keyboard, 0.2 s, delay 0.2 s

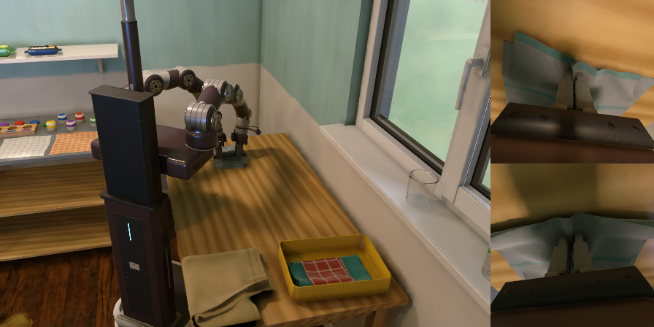R -25 1058 1999, -12 99 -3, 29 1 -96, 12. L -120 1056 1971, 11 99 3, -30 0 96, 7. Base. Camera 1074, 1 49 87, 100 -1 0

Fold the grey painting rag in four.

R> r1 x3 L> a1 r2
